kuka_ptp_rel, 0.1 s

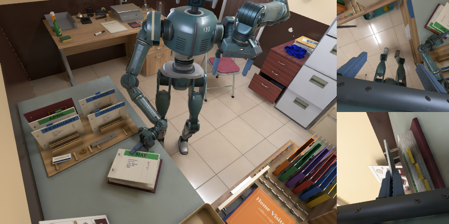R joints 43 24 -79 64 -33 -85 31, 602 -297 72, 74 -67 -9, 0 13 -99, 3. L joints 132 15 -113 68 -49 98 -133, 492 86 489, 0 0 -100, 0 -100 0, 110. Torso joints 469. Base. Camera 1089 -203 889, -68 8 -73, 4 100 8

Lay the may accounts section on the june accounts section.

R: PTP_REL {A1 0.05, A2 -0.06, A3 0.03, A4 0.09, A5 0.02, A6 -0.09, A7 -0.13}
R: GRIP(0.4)
